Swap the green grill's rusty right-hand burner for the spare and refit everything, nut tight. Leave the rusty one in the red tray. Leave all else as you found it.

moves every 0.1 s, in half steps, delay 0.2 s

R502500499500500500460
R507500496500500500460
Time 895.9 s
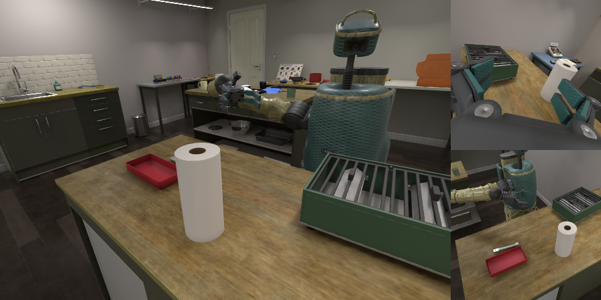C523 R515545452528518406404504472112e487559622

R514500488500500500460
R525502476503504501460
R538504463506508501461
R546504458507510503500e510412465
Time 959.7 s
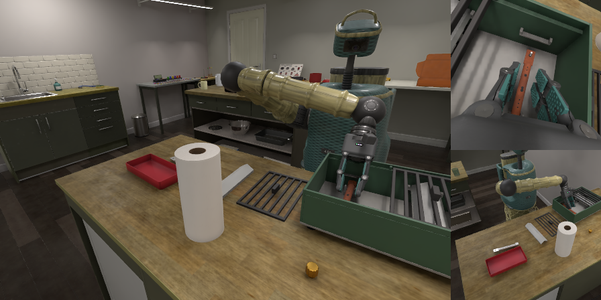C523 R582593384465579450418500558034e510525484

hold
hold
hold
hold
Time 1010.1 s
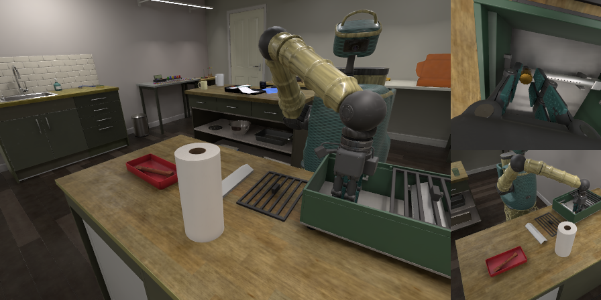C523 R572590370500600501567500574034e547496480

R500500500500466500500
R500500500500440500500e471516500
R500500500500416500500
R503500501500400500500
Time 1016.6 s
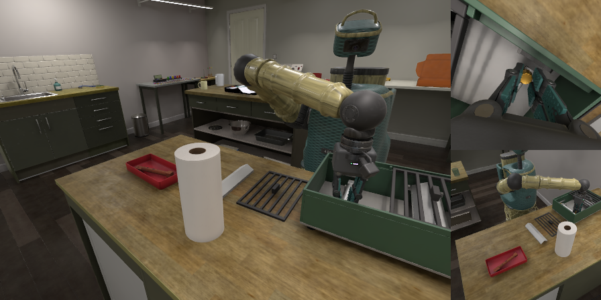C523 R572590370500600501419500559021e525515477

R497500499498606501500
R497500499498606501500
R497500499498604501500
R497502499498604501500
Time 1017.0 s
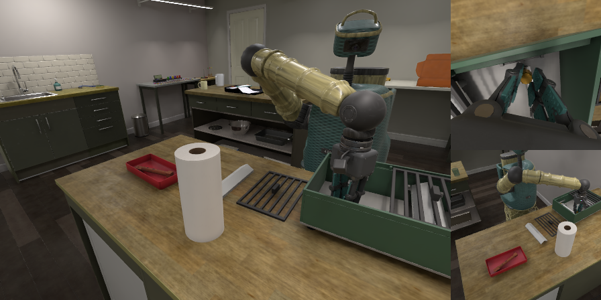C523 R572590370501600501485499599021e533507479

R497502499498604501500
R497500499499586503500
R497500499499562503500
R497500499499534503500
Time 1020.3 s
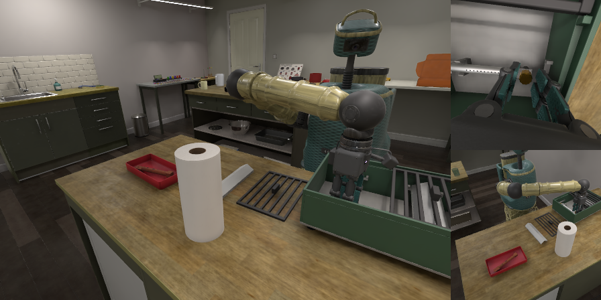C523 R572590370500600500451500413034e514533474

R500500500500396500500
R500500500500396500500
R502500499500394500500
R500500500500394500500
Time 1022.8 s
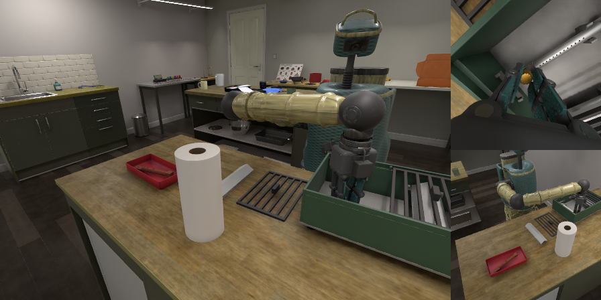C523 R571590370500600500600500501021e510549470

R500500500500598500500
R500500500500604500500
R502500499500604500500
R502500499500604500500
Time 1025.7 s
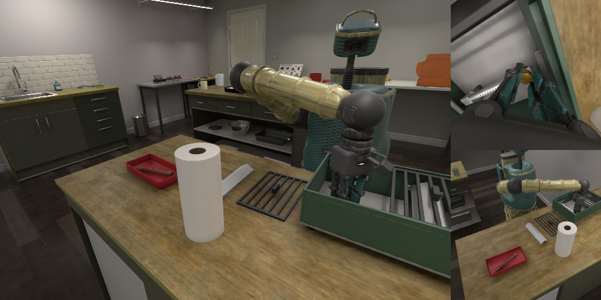C523 R572590370500600500402500482021e519524476

R500502500500506500500
hold
hold
R500500500500504500513
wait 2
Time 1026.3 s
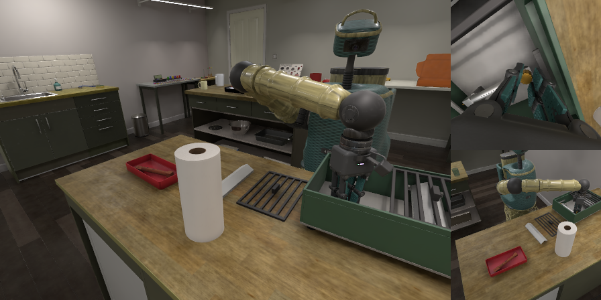C523 R572590370500600500401500483022e519524476

hold
R500498500500494500500
R500498500500476500500
R500500500500460500500
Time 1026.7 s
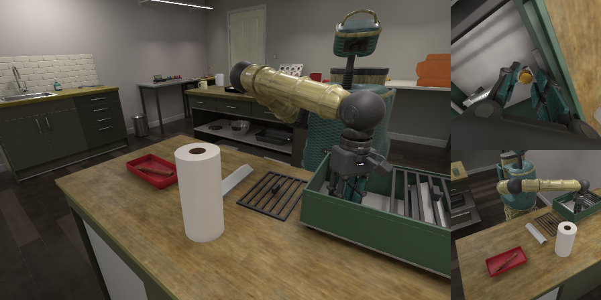C523 R572590370500600500402500483034e519524476

R501502502500452500500
R501502502500448500500
R500500500498446501500
R500498500498444501500
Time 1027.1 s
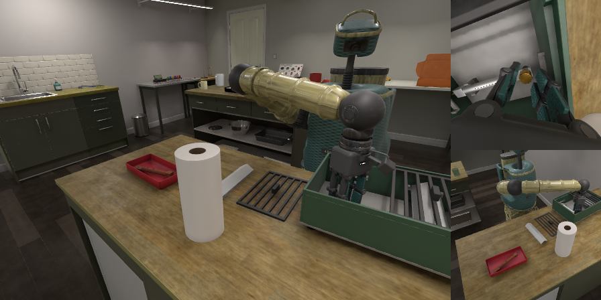C523 R572590370500600500413500451034e517528475

R502498499500446500500
R500500500501450502500
R500500500501456502500
R500500500500468500500
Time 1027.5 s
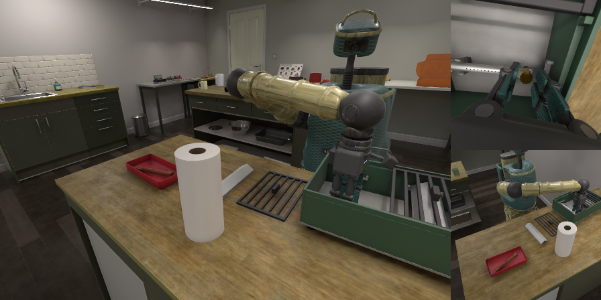C523 R572590370500600500439500421034e515531474

R500500500
R500500500500496500500
hold
hold
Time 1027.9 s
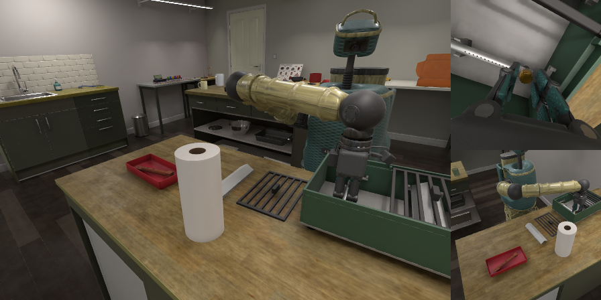C523 R571590370500600500451500413034e514533474

hold
R500500500500500500494
hold
hold
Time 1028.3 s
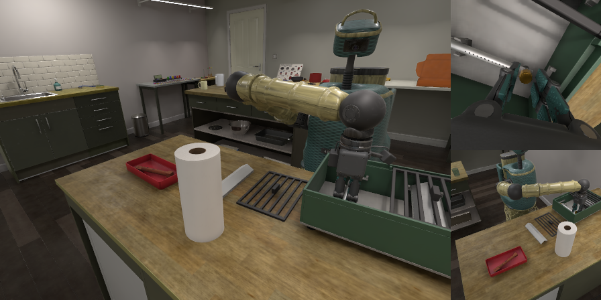C523 R572590370500600500451500413030e514533474

hold
R500502500
R501506502
R501510502
R500508500
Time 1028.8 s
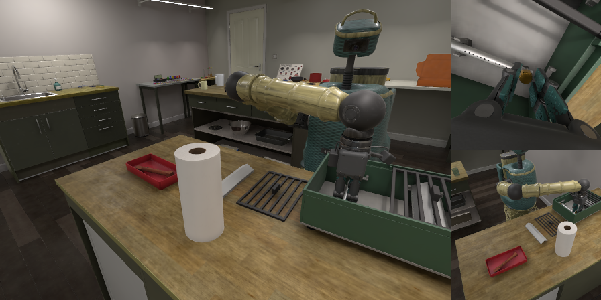C523 R572591370500600500451500413028e514533474

hold
hold
hold
R500500500500500500473
hold
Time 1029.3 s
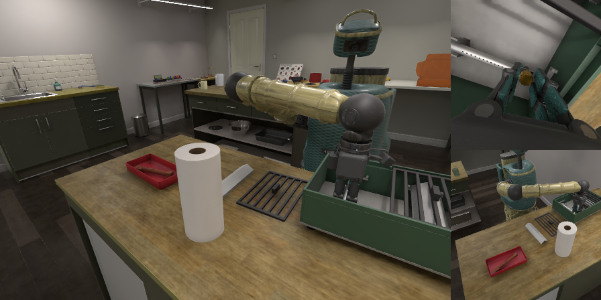C523 R572592370500600500451500413028e514533474

hold
hold
R500500500500508500500
R500500500500520500500
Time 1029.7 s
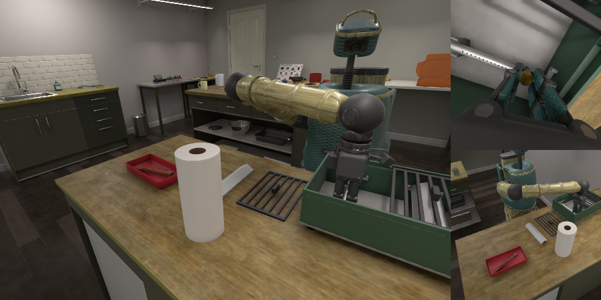C523 R571592370500600500452500413022e514533474

R500500500500532500500
R500500500500540500500e503494501
R500500500500540500500
R500500500500538500500
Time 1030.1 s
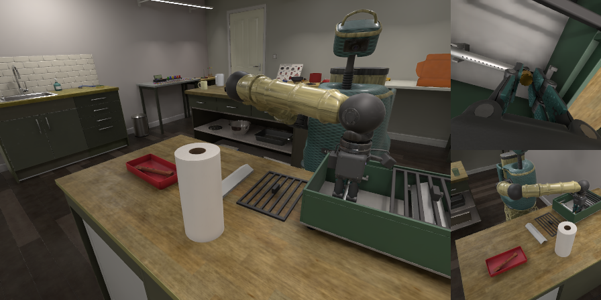C523 R572592370500600500440500420022e515532474

R500500500500530500500
R500500500500518500500
hold
hold
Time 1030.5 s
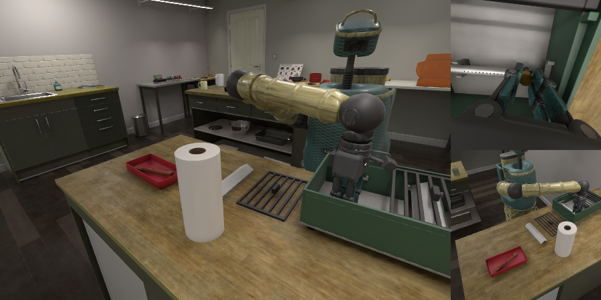C523 R572592370500600500425500433022e515531474

hold
R500500500500508500500
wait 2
R500500500500506500510
R500500500500506500506
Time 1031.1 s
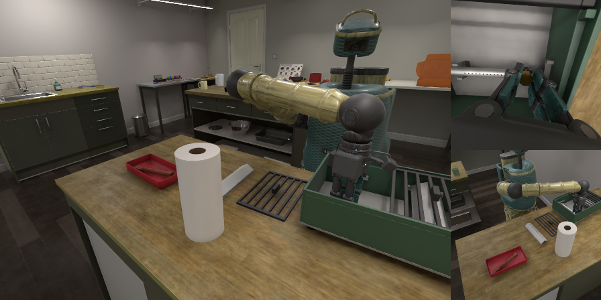C523 R572592370500600500425500434022e515531474

hold
R500500500
hold
hold
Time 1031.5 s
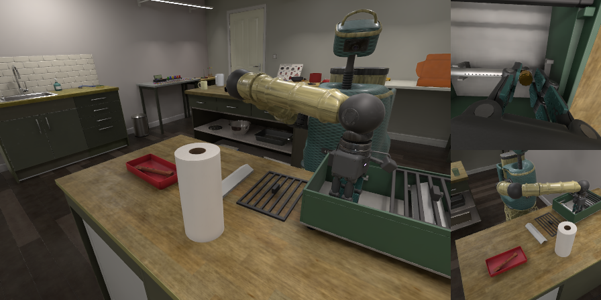C523 R572592370500600500423500436028e515531475

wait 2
R500490500
R500476500
R500452500
R501432502
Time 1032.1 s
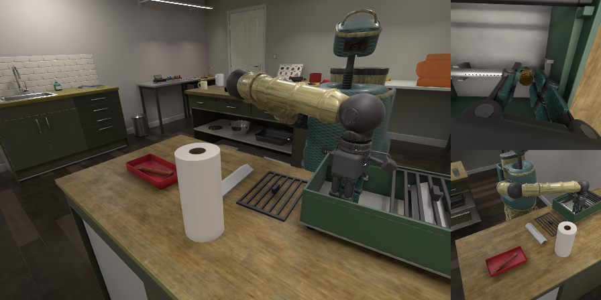C523 R571590370500600500423500436028e515530475

R499414503500502500500
R496402505498504501500
R491396508497506502500
R485396514495510503500
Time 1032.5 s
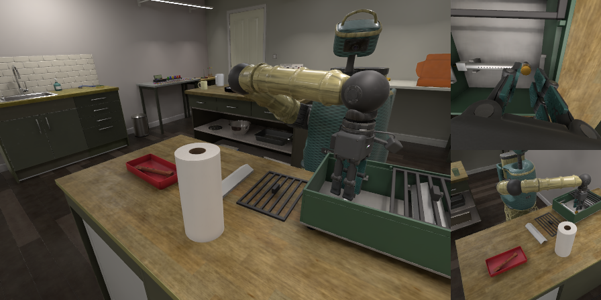C523 R571572370500600499422499438028e518523477

R475404524493516504500
R466414532490522507500
R456434538488528508500
R452456543486532507500
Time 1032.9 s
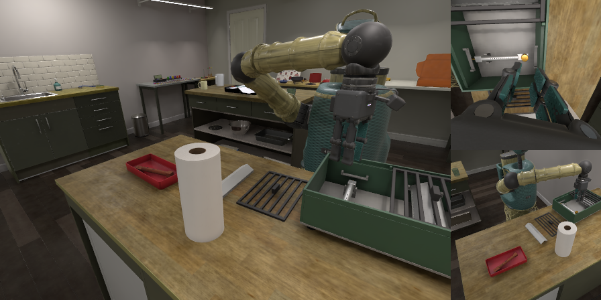C523 R566552375496600494415493447028e519512486

R450480545483532507500
R450496547482530505500
R450512547483530504500
R448522548483532504500
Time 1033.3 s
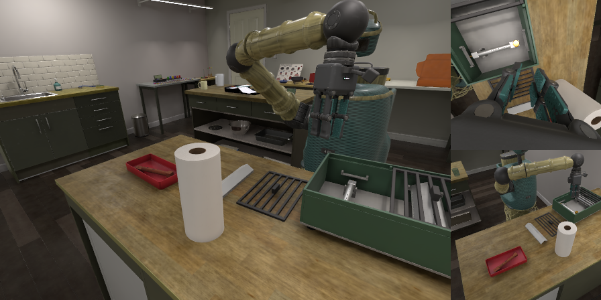C523 R556546385489598483406484469028e513506502

R448528548482532502500
R448534548482530502500
R446542549482530502500e457512573
R446548549479530501500
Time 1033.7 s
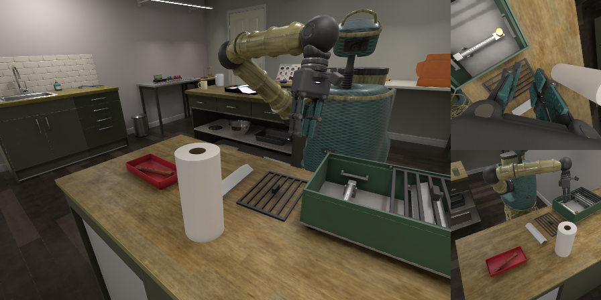C523 R546551394483595475402480491028e505505518

R446552552478530500500
R446554552480528499500
R444560553479528497500
R442564554479528497500
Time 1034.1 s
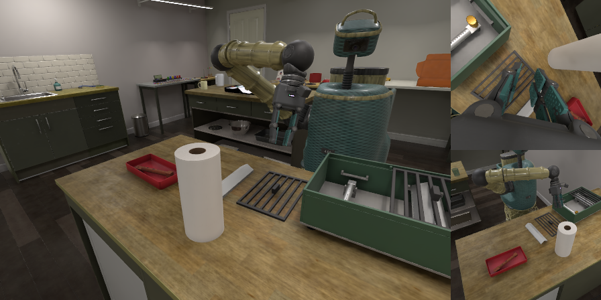C523 R533563406475590464404480519028e496509534

R441564556479526497500
R442566554479526497500e460548574
R442566554478524495500
R444564553481522496500
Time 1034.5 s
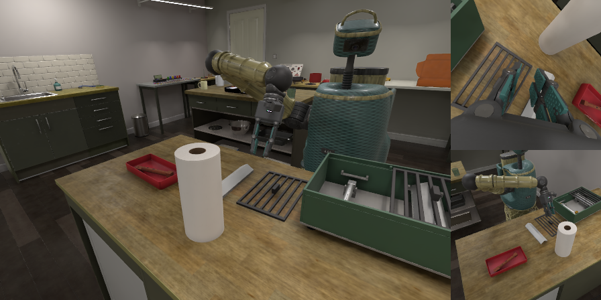C523 R520578418468584455410488541028e488517551

R447556551483518497500
R455548544486514497500
R460536541491512497500
R465526535493508497500
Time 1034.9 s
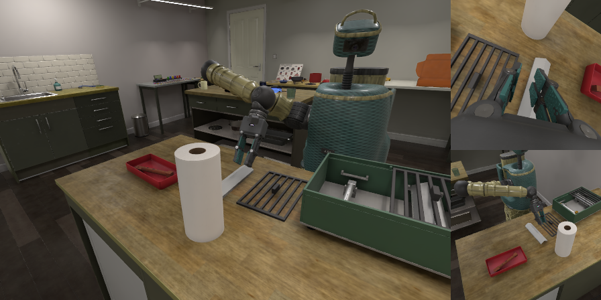C523 R510589428465579449415496553028e481528566

R477514523
R485508514498502501500
R493502507
hold
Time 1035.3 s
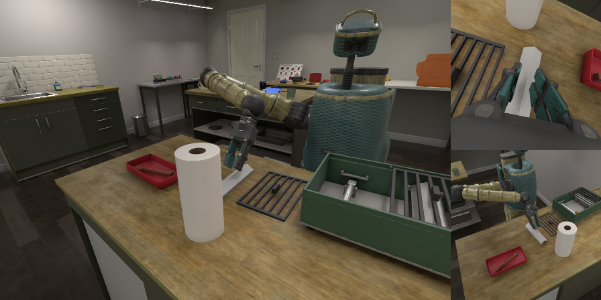C523 R504594434463577447418500557028e479534574

hold
hold
hold
R500500500500500500540
R500500500500500500540
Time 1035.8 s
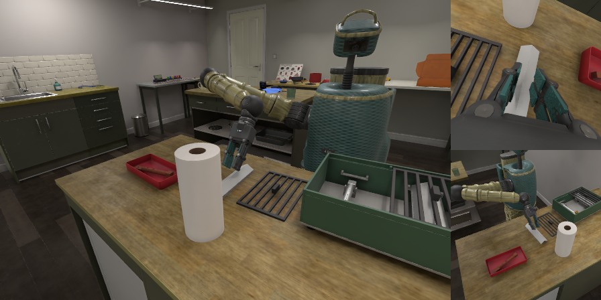C523 R503594435463576447418500558028e479534575

R502500499500500500540
R502498499500500500531
hold
hold
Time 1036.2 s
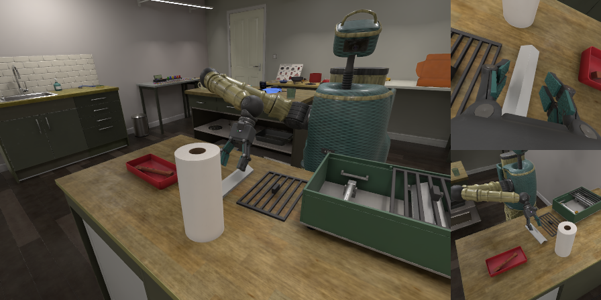C523 R503594435463576447418500557077e479534574

R499504498
R497510495
R493522490
R491534487
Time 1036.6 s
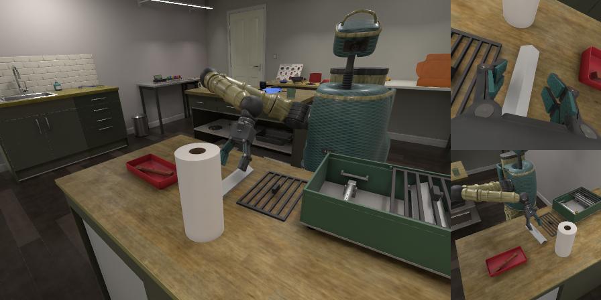C523 R503595435463576447418500558077e479534574

R492542488502500499500e488520486
R497542495
R500532500
R503522501
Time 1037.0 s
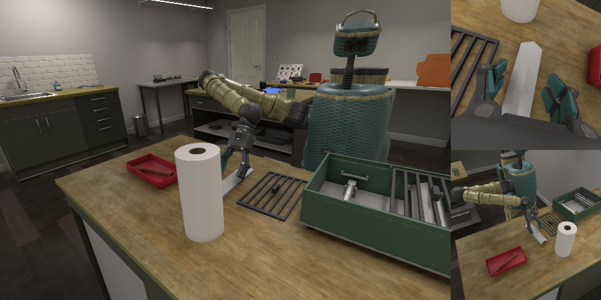C523 R501603432463577448418500558077e477538571

R503512501
hold
R500500500
hold
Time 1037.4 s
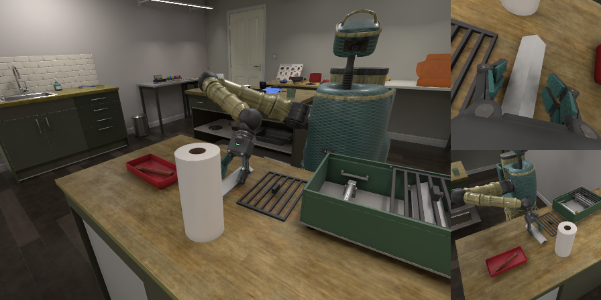C523 R501606433463577448418500558077e477539570

hold
hold
R500498500498500501476
hold
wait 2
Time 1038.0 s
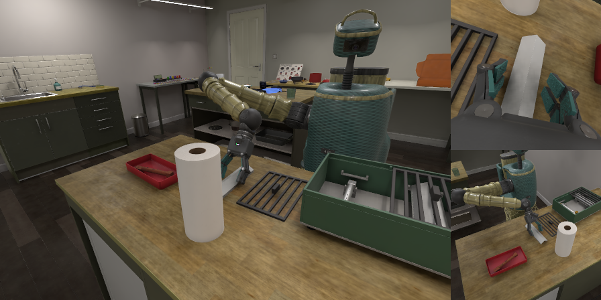C523 R501606433463577447418500558064e477539571

R502500499
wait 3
R500490500
R503476498
R517456489
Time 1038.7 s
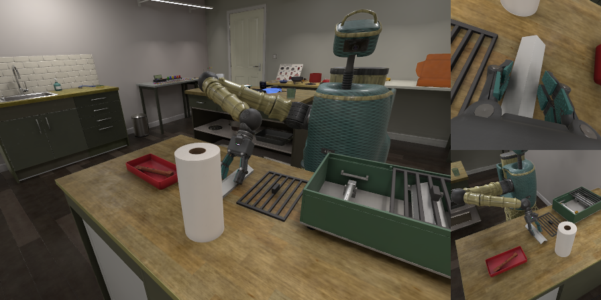C523 R501606433463576447418500558059e477539571

R536442479
R556434466
R571434456
R580440450
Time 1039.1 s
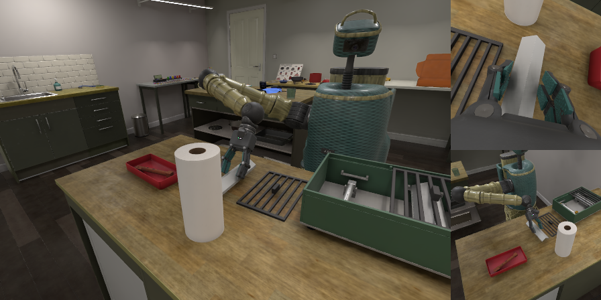C523 R508594428463576447418500558059e480531565

R583444448e531448423
R584448450
R586452449
R588452447
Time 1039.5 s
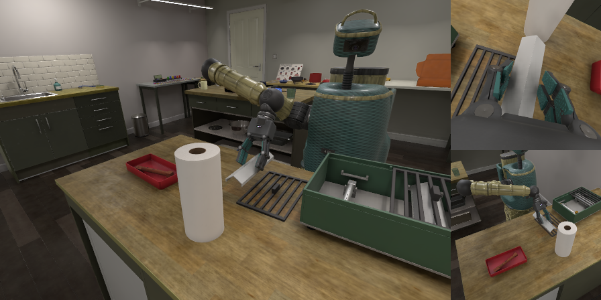C523 R525582418463577448418500558059e487518549

R589454446
R586458446
R588462445
R589466446e552468423
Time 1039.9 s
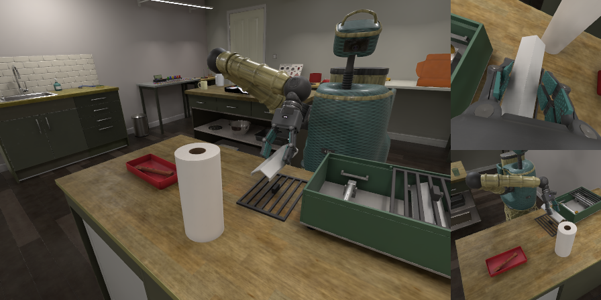C523 R544572406463577448418500558059e498507532

R591468445
R593476444
R593482444
R589496446
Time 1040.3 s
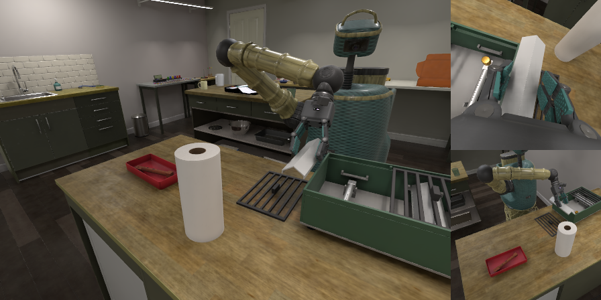C523 R563566394463577448418500558059e511500515

R578508451
R556528466
R533538481
R513534494
